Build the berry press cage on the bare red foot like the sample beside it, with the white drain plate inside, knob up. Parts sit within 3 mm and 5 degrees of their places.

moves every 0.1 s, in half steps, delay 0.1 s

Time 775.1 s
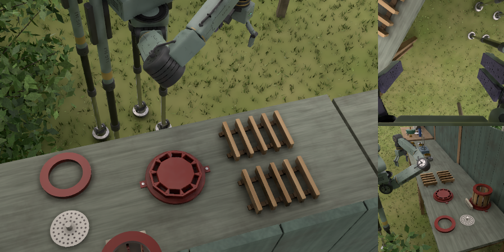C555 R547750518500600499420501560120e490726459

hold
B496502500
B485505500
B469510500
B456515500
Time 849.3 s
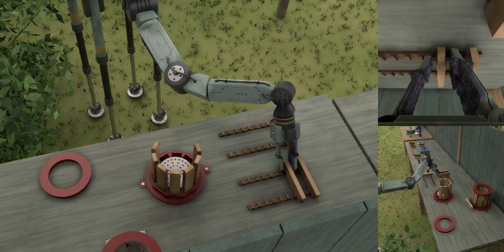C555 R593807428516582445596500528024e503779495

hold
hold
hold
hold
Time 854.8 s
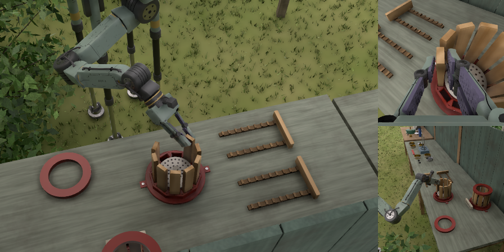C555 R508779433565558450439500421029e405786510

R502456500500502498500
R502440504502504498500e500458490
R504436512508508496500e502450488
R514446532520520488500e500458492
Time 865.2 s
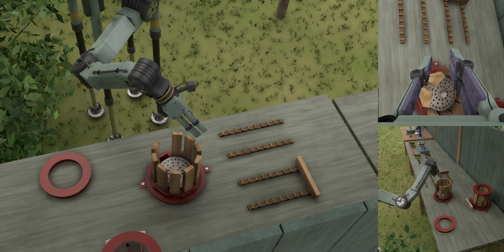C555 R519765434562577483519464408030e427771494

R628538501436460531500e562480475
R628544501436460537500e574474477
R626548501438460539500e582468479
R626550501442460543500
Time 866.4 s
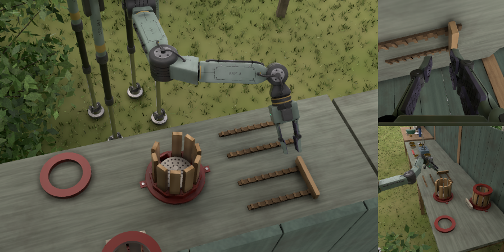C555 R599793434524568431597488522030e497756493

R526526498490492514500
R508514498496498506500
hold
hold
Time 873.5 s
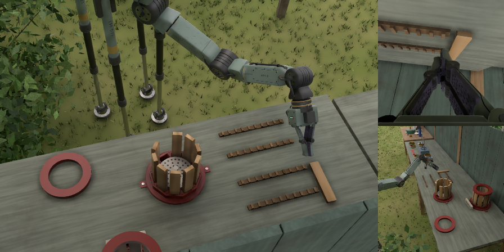C555 R613796433517567428594510532000e553802534

B525529499
B517520499
B508510500
hold
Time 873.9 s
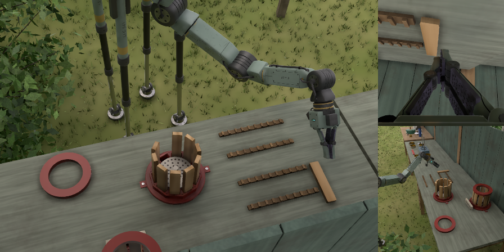C555 R627796432517567428594511532000e564802533

hold
hold
hold
hold
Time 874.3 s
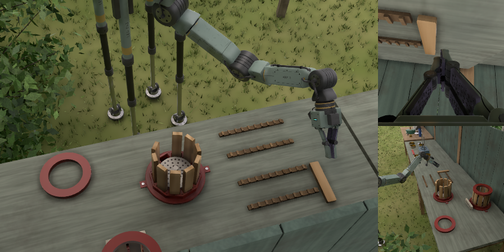C555 R627796432517567428594510532000e565802533

hold
R498496498504500500540
R494494492510502500540
R486498480524506500540
R478506472536510500540
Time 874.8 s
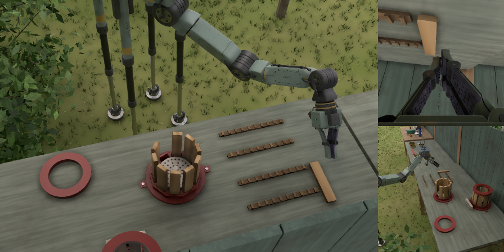C555 R627795431516571431595509531008e566797530

R474514468542512500539
R476520472542510502500
R482520478532508502500
R490516488518504500500
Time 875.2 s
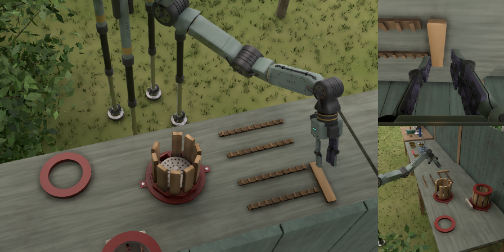C555 R622798425511588453597501525042e563777518

R498512498
hold
hold
hold
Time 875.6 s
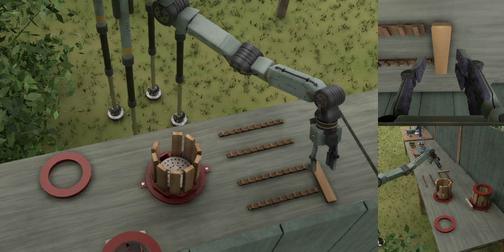C555 R621800424511590458597500524051e562776517

hold
hold
hold
R500500502
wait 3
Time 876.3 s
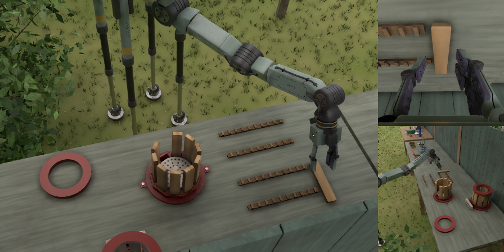C555 R621800424511590457597500524051e562777517

R500504500
R500508500
R500516500
R500522498
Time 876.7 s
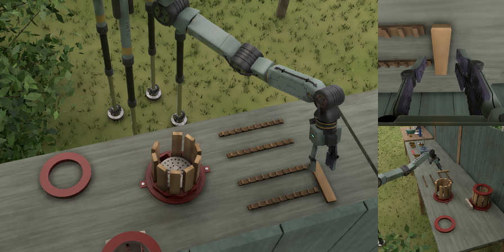C555 R621802424511590457597500524050e562778518

R500528498
R500530500
R500526502
R500516500
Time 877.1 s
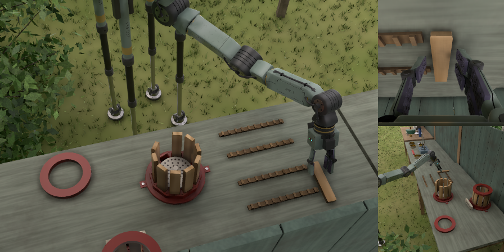C555 R621808424511590457597500524051e562782518

R500508500
hold
R500502500500500502460
R500500500500500502460
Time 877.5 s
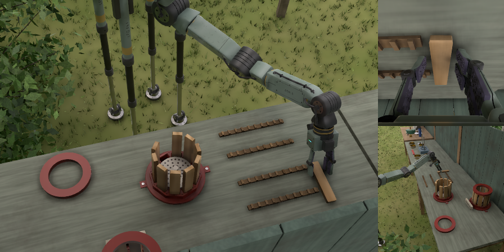C555 R621809424511590457597500524050e562782518

R500500498500500500460
R500500500500500500460
R500502500500500500465
hold
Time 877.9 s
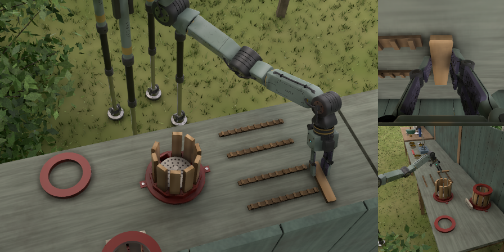C555 R621809424510590457597500524031e562782518

hold
hold
hold
hold
R498476500500504498500
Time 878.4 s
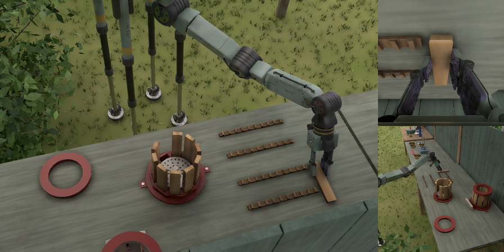C555 R621809424510590457597500524031e562782518

R494452502498510494500
R486436506496524484500
R478444512496540474500
R468456514496558464500
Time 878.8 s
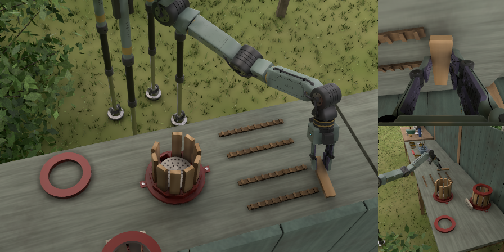C555 R618798425513588454599490508031e564783521

R462464516496570456500
R456470518495574450500e519548550
R456476518497574446500
R456480520497574442500
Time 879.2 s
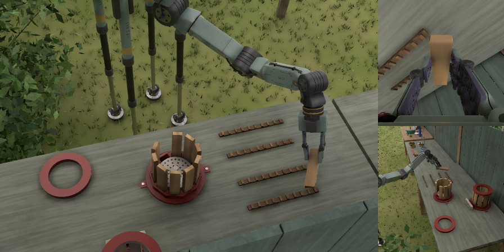C555 R610791429517581444581456462031e567793530

R456484520497574440500
R458486518499568440500
R458488518499566436500
R458490518501564434500
